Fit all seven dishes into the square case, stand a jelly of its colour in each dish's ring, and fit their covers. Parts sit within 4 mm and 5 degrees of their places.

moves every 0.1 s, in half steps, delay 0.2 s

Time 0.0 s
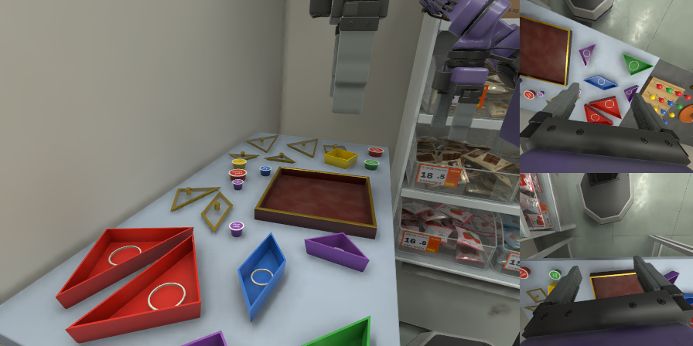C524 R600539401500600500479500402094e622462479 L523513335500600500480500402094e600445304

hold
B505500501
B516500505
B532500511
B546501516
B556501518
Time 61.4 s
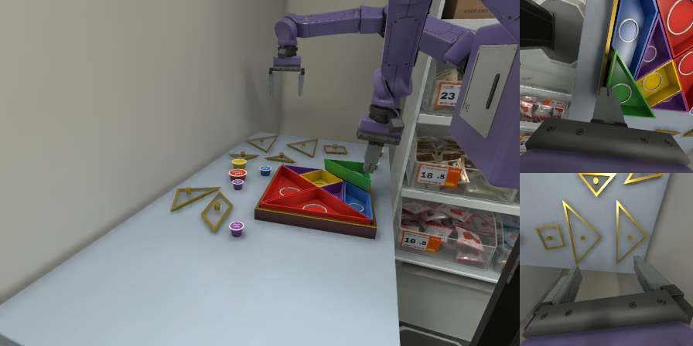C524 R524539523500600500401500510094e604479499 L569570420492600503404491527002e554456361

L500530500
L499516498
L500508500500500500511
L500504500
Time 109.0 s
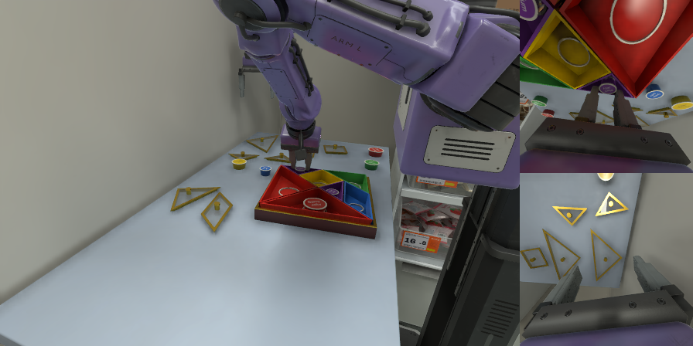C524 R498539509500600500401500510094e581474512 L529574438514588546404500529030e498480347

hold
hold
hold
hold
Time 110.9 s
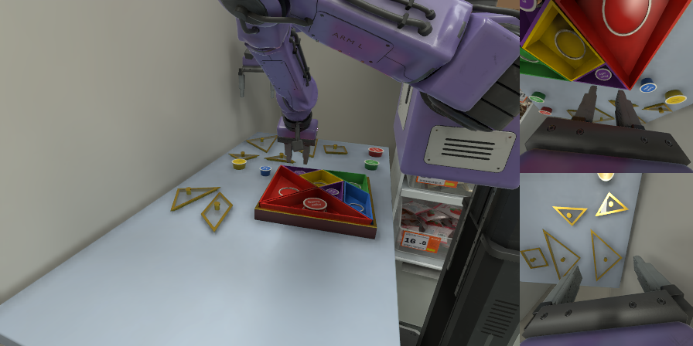C524 R498539509500600500401500510094e581474512 L525569440512589543404499528035e498478346

L372500570460494509522e520534608
L374504569461494511500e530546619
L379508567462494510500
L400526554469494509500
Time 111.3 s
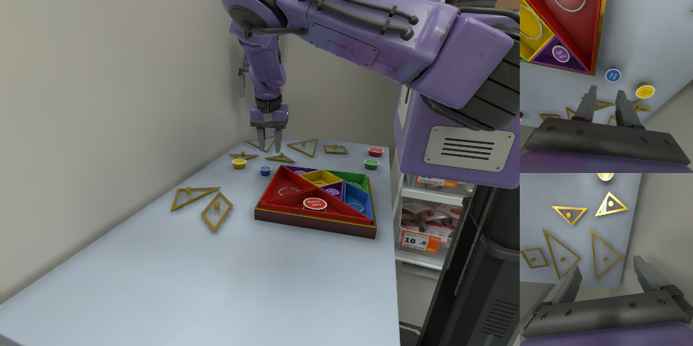C524 R498539509500600500401500510094e581474512 L508566449507596525403500525036e500482361

L423544543477494507500
L454550525486496507500
L474542511494498505500
L490528503
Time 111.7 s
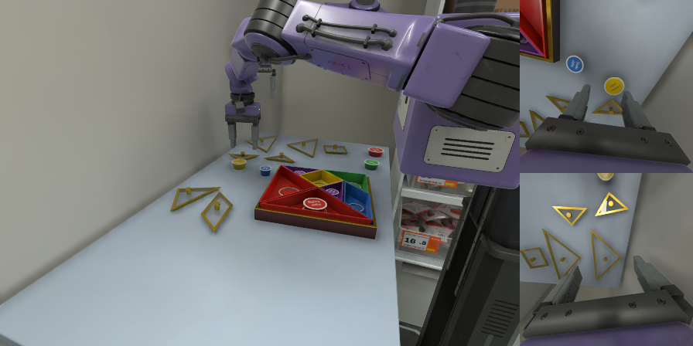C524 R498539510500600500401500510094e581474512 L487570461502600503402501521057e507493381

hold
hold
L500502500
hold
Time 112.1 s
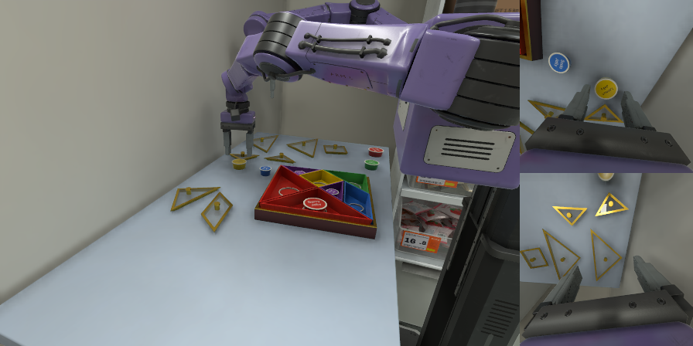C524 R498539509500600500401500510094e581474512 L484575462500600500402500521057e510499386

hold
L500516500
L501530502
L501538502
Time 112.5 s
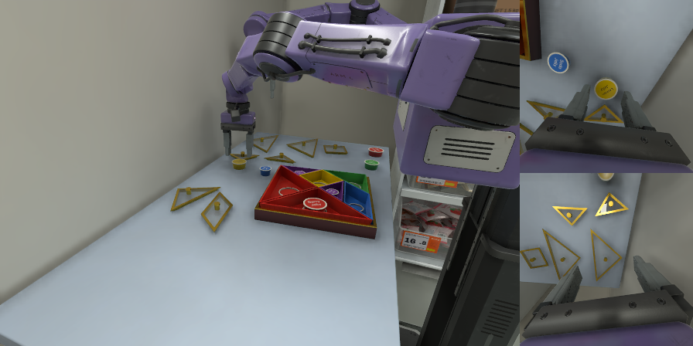C524 R498539509500600500401500510094e581474512 L484576463500600500402500521057e510499385

L501532502
L500522500
hold
hold
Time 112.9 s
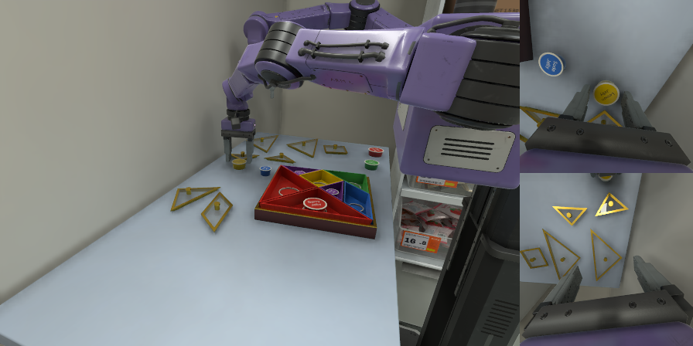C524 R498539510500600500401500510094e581474512 L484582463500600500402500521057e510502387

L500500500500500500486
hold
hold
hold
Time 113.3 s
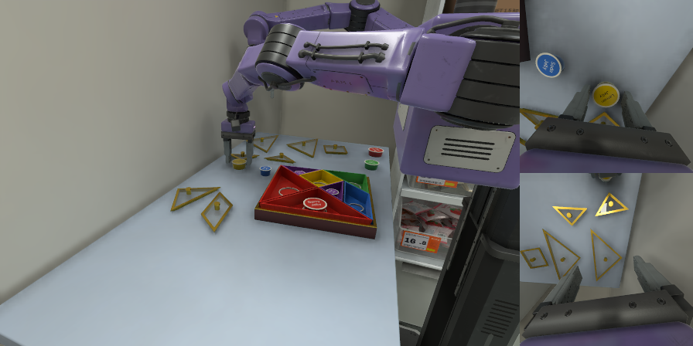C524 R498539509500600500401500510094e581474512 L484582463500600500402500521046e511503387

hold
L502500499500500500497
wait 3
L500482500
L501462497
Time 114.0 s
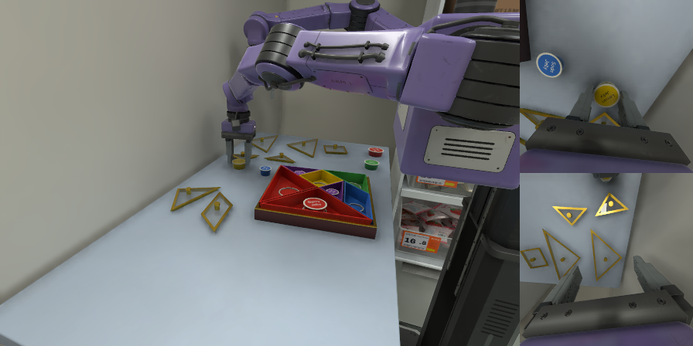C524 R498539509500600500401500510094e581474512 L484582463500600500402500521045e511502387

L516430488e483448470
L538410472500502500500
L571420449500504500500
L599446429
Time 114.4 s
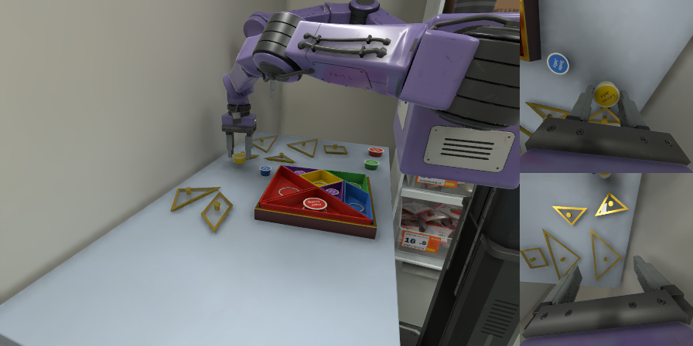C524 R498539510500600500401500510094e581474512 L486575462500600500402500521045e510499385

L618476415499504498500e484412423
L626490408499504498500e490426431
L627498406499506498500e498436438
L629500405e506440450
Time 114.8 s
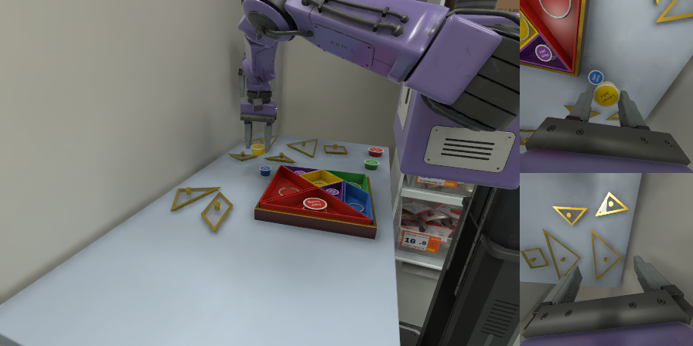C524 R498539509500600500401500510094e581474512 L499567452499600501403499522045e506482373

L630502407497506499500e513444458
L626502408e518450469
L613508417497504499500e519460479
L596516428499504498500
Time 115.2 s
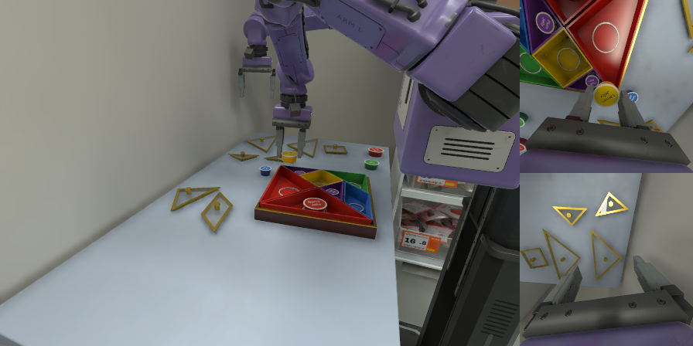C524 R498539509500600500401500510094e581474512 L523566435499600501403499526045e506471364

L567522451
L539524472
L516518488
L506512495
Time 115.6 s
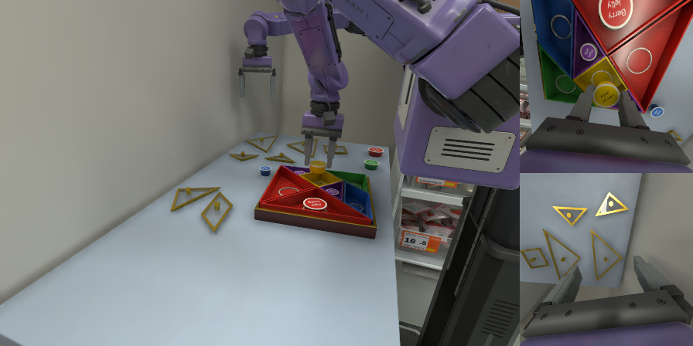C524 R498539509500600500401500510094e581474512 L538568424499600501404499527045e510465361

hold
hold
hold
L502510499
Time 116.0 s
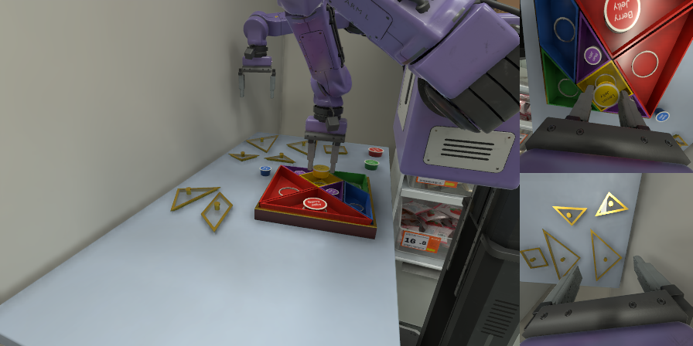C524 R498539509500600500401500510094e581474512 L540571423500600500404500527045e510465362

L503522501
L502536499
L500542500
L500536500
L500526500
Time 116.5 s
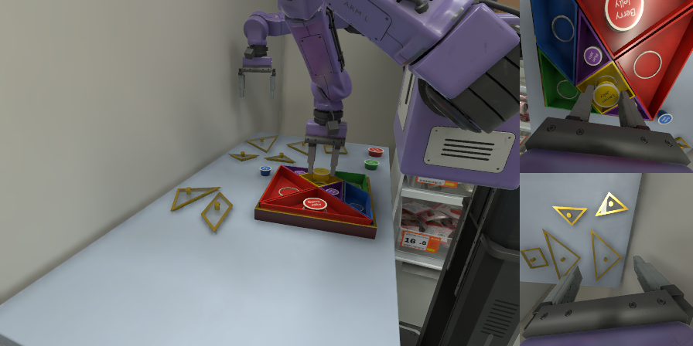C524 R498539509500600500401500510094e581474512 L540574423500600500404500528045e510466364

L500514500e495512507
L500508500500500500507
hold
hold
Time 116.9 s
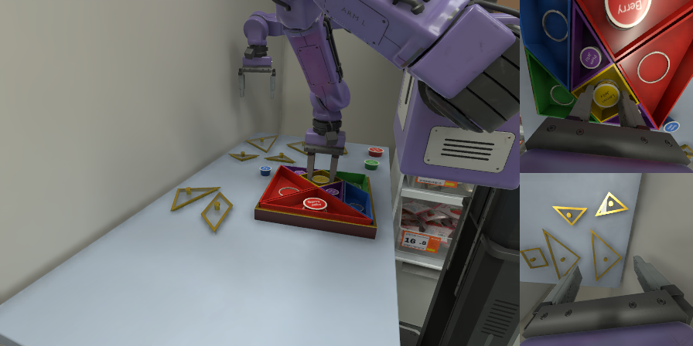C524 R498539509500600500401500510094e581474512 L540579423500600500404500528045e510469367

hold
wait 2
L499484498
L498466501
L485440510
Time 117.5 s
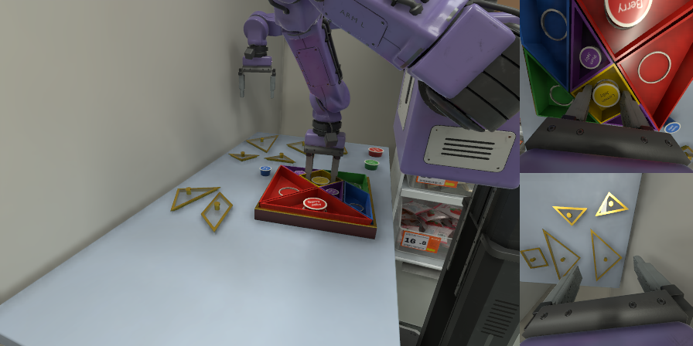C524 R498539509500600500401500510094e581474512 L540579423500600500404500528052e509469367

L464426522
L430436544500498500500e488500470
L402460560500496500500e479524488
L382484572e475542508
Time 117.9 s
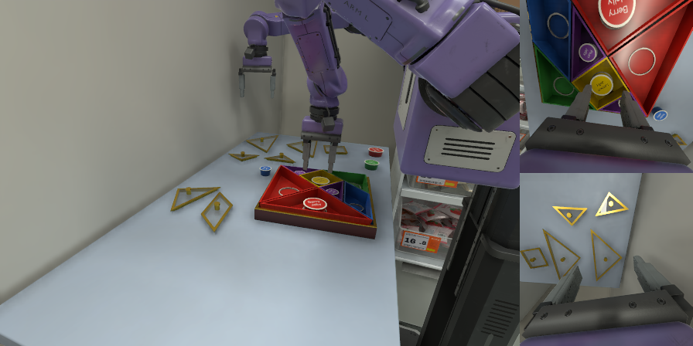C524 R498539509500600500401500510094e581474512 L537569425500600500404499528052e509466363

L375496576500494500494e479548521
L373500576e485552532
L375500576500494500500e488556539
L375500577e494560547
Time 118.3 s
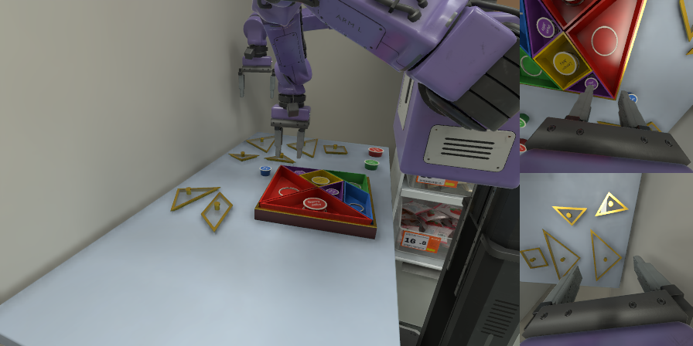C524 R498539509500600500401500510094e581474512 L517566437500600500403500525046e506471363

L379502576501496502500e501564555
L391508568501496502500e506564557
L408512557501496502500e511560555
L437516540e510550542
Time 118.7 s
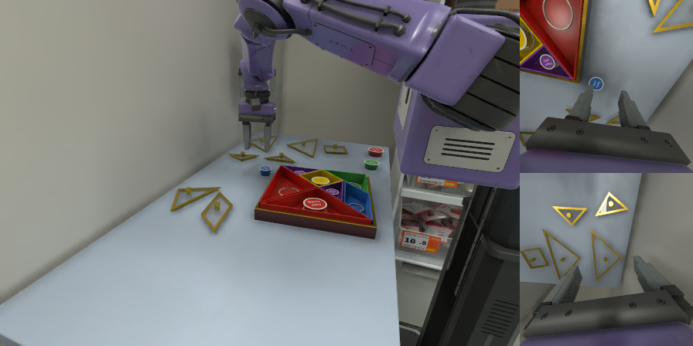C524 R498539509500600500401500510094e581474512 L496566450501600500403501523046e504481370

L465518524
L486514512
L494510505
hold
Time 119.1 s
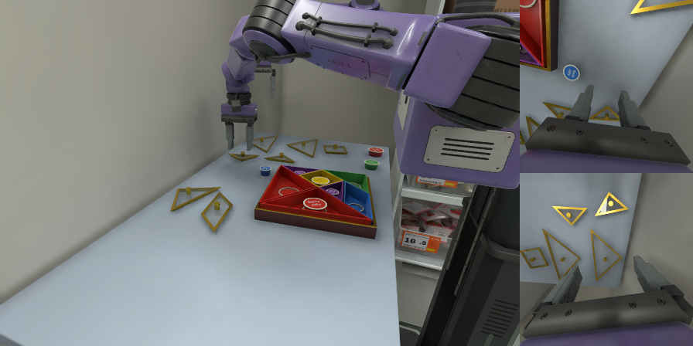C524 R498539510500600500401500510094e581474512 L485569456501600500402501521046e506491378

hold
hold
hold
B495500500
B483500500
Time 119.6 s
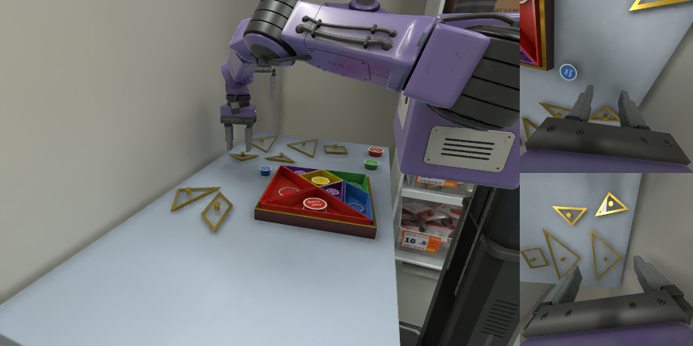C524 R498539509500600500401500510094e581474512 L485570457500600500402500521046e506492379

B467500500
B456500500
B455500500
B463500500
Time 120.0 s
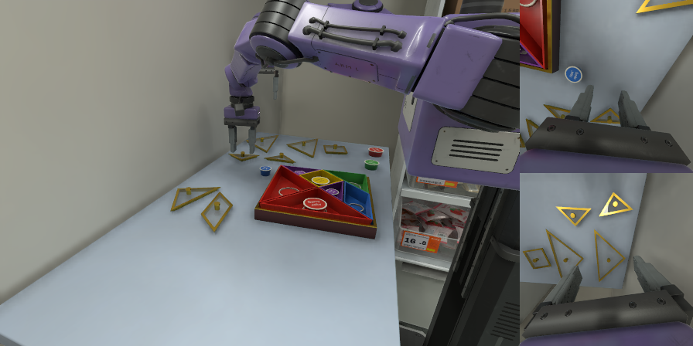C524 R502540508501600500401501510094e587474510 L490571455501600500402501521046e512492376

B479500500
hold
hold
hold
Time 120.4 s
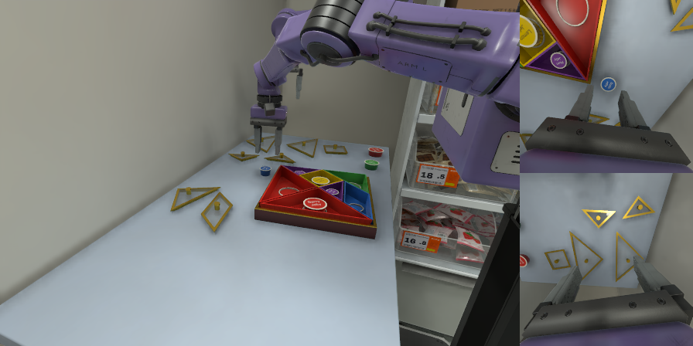C524 R520538501499600501401499510094e601474504 L506569448499600500402499521046e526492371

hold
hold
hold
hold
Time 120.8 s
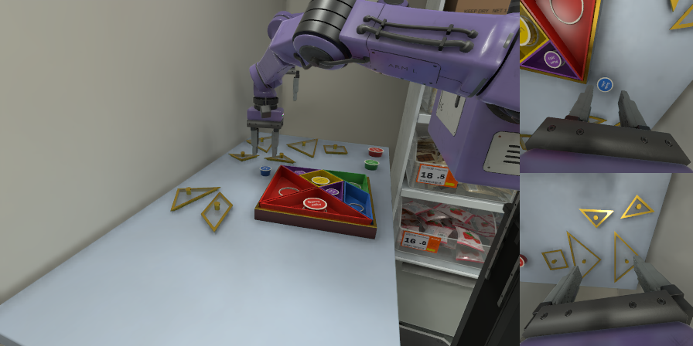C524 R517539502500600500401500510094e601474504 L504570449501600500402501521046e526492371

hold
hold
hold
hold
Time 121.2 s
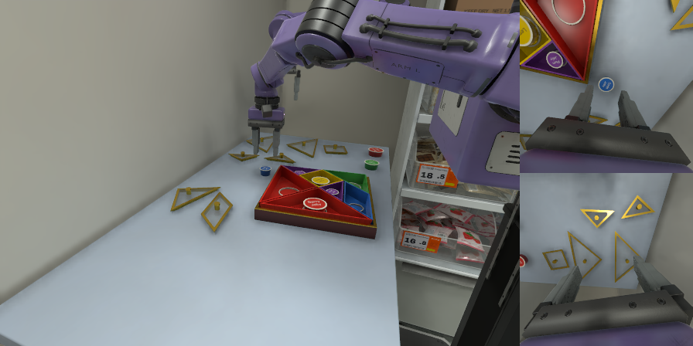C524 R517539502500600500401500510094e601474504 L505570449500600500402500521046e526492371

hold
L498514501
L498528501
L498536501
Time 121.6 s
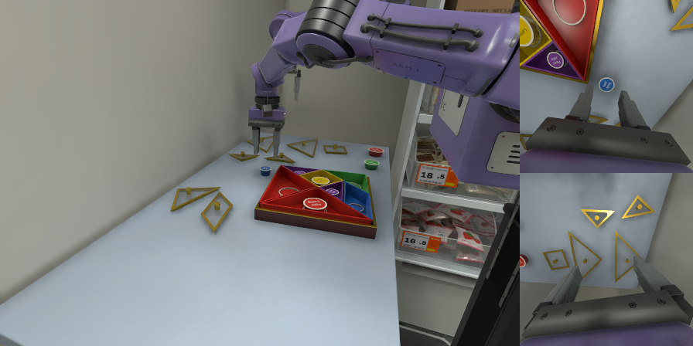C524 R518539502500600500401500510094e601474504 L505570449500600500402500521046e526492371

L497532499
L497522499
hold
L500504500
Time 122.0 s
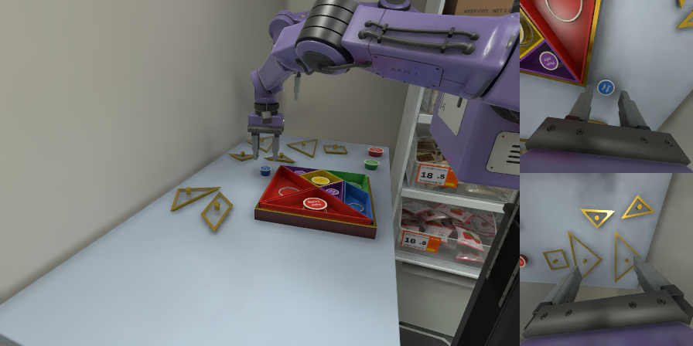C524 R518539502500600500401500510094e601474504 L504575449500600500402500521046e526494372

hold
hold
hold
L501514502
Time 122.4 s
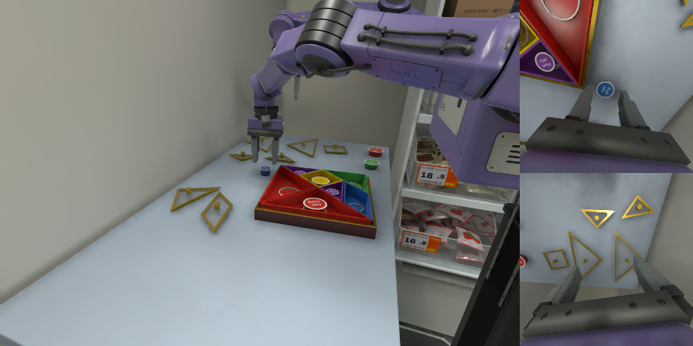C524 R518539502500600500401500510094e601474504 L504576449500600500402500521046e526495372

L504528503
L504536503
L503532501
L500520500
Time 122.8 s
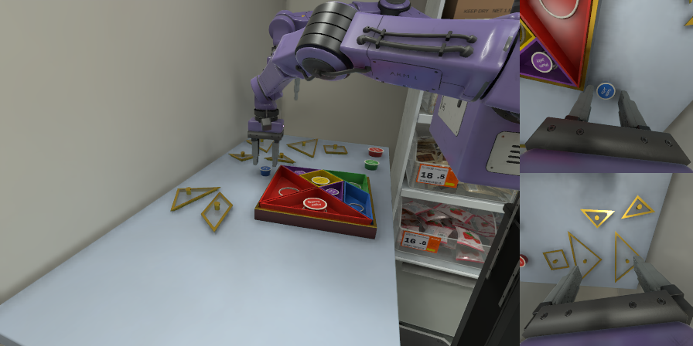C524 R518539502500600500401500510094e601474504 L505579449500600500402500521046e526496373

hold
hold
L500500500500500500485
hold
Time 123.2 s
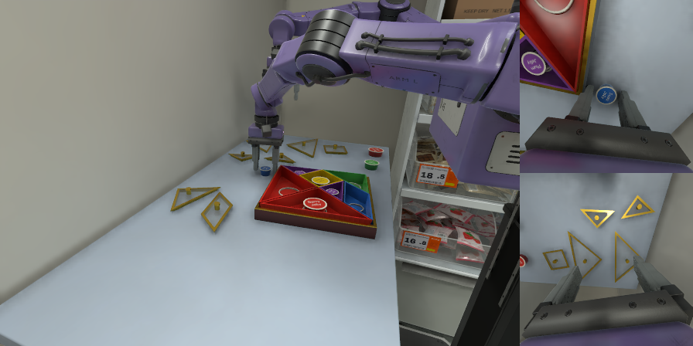C524 R518539502500600500401500510094e601474504 L505582450500600500402500521046e526499374

hold
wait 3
L501486497
L503466496500498500500
L508432489500492500500e492456479
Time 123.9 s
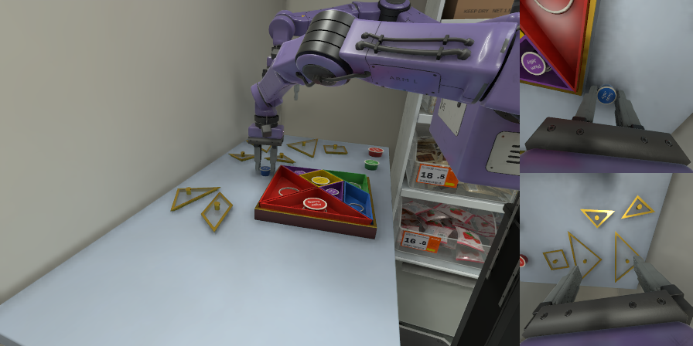C524 R518539502500600500401500510094e601474504 L505582450500600500402500521034e527499374

L522410478500484500500
L547418450500468500500
L573442422500450500500
L592472401500438500500e498398420
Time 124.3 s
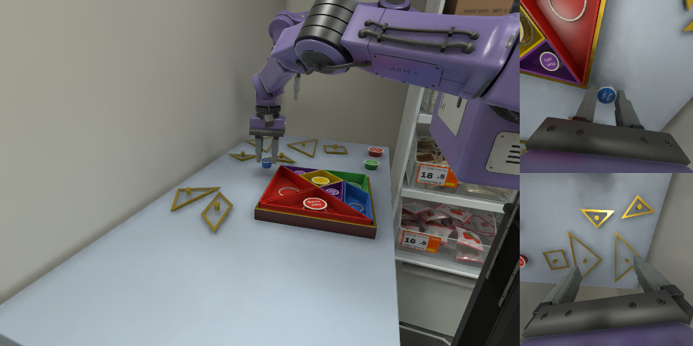C524 R518539502500600500401500510094e601474504 L506574448500600500401500517034e525492371

L601488392499432498500
L602498391499430498500
L601500389499428498500
L601502389499428498500e544414449
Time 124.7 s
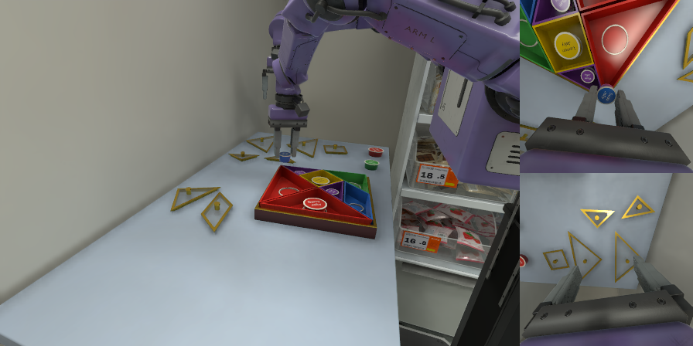C524 R518539502500600500401500510094e601474504 L519566434499600501401499486034e525475358

L601500389499428498500e551420455
L601502389498430496500
L599502393498430496500
L587510405499438498500
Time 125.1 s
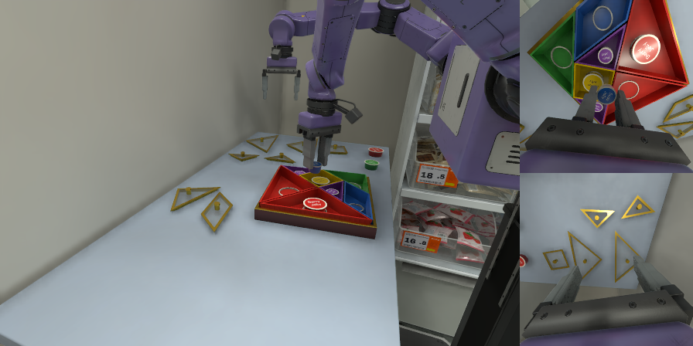C524 R518539502500600500401500510094e601474504 L537566416499600501416500446034e532459349

L573518422499448498500
L548524447499466498500
L525524470499482498500e517492516
L509518487499492498500e503502514
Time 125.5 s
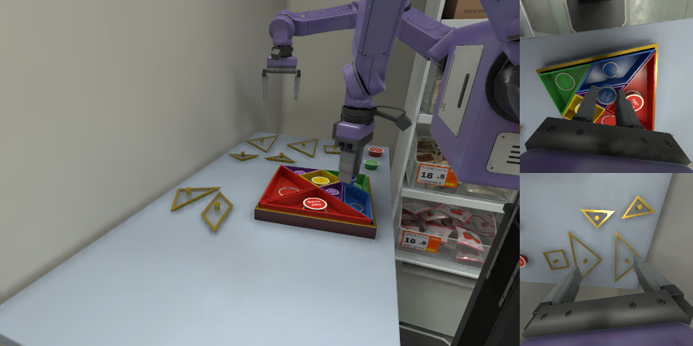C524 R518539502500600500401500510094e601474504 L552567399499600501441500419034e544448346

L504512496e498504510
Le498504505
hold
hold
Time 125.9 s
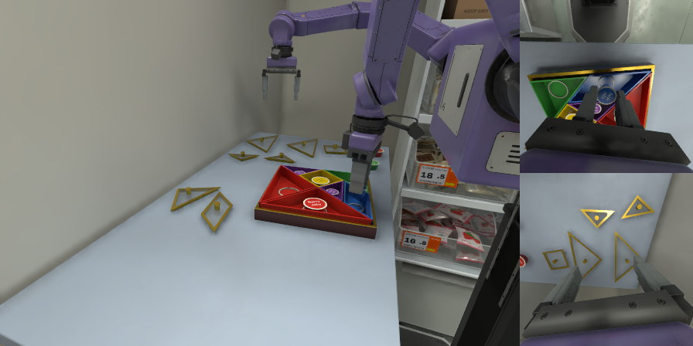C524 R518539502500600500401500510094e601474504 L555570395500600500448500415034e547446348

hold
hold
L500510500
L500522500
L500536500
